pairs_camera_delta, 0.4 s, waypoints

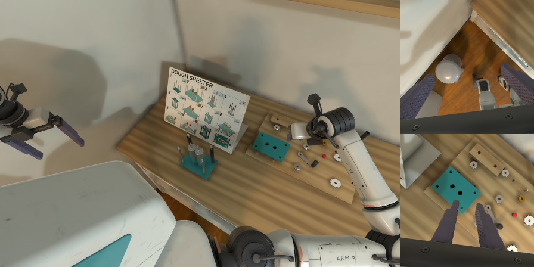R 355 13 754, 8 16 98, 100 -6 -7, 32. L -467 50 671, 10 54 84, 95 -30 8, 128. Base. Camera 890, -10 -54 -84

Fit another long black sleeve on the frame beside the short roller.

R: position x=+135 y=-27 z=+12 rotation rx=+3.0 ry=+14.2 rz=+20.9 | L: position x=+0 y=+0 z=+0 | base forward=+0 left=+0 turn_left=+0.0
